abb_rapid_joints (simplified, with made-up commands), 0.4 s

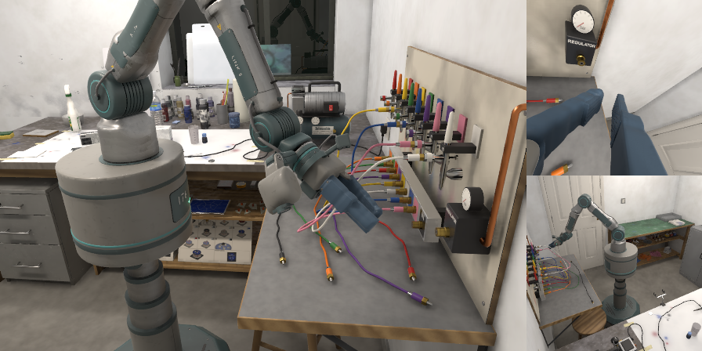R joints 29 40 114 10 -32 164, 636 -362 1027, 70 -49 -53, -48 -86 17, 19. Torso joints 266. Base. Camera 545 -967 1363, -14 91 -38, 99 13 -4
MoveAbsJ [29.0,39.8,113.7,9.8,-32.1,163.5], v10, fine, tool0;
g_MoveTo 18.7;
Set_torso [265.5];
Set_base [0.0,0.0,0.0];

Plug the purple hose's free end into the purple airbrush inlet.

MoveAbsJ [24.1,53.7,102.3,20.8,-35.8,160.3], v300, fine, tool0;
Set_base [0.1,0.0,0.0];
